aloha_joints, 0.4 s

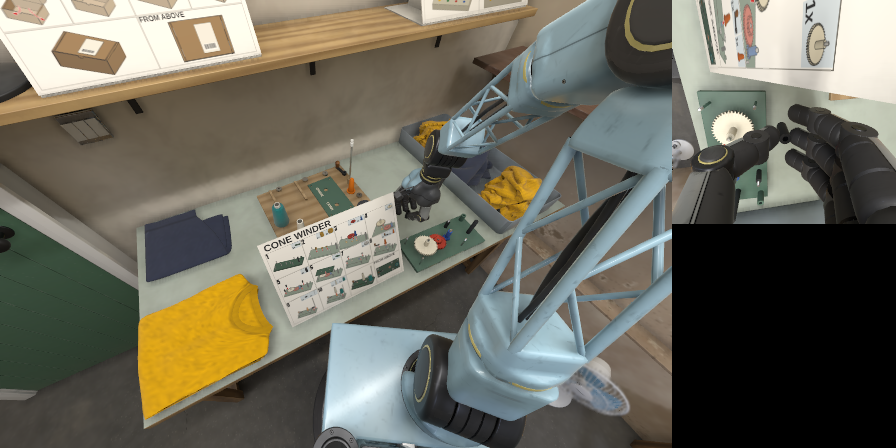R joints 14 15 14 130 2 29 -30, 564 10 947, 12 7 -99, 87 47 14, 9, tips 0 -17 176, 30 13 177, 0 16 179, -30 13 177. Torso joints 453. Base. Camera 13 209 1595, 59 5 -81, 9 -100 0
[0.238, 0.253, 0.241, 2.262, 0.029, 0.513, -0.525, 0.06, 0.000, -0.017, 0.176, 0.030, 0.013, 0.177, 0.000, 0.016, 0.179, -0.030, 0.013, 0.177, 0.453, 0.000, 0.000, 0.000]

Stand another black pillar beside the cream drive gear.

[0.249, 0.275, 0.215, 2.366, 0.028, 0.386, -0.498, 0.00, 0.000, -0.013, 0.175, 0.030, 0.013, 0.178, 0.000, 0.011, 0.177, -0.030, 0.013, 0.177, 0.453, 0.000, 0.000, 0.000]
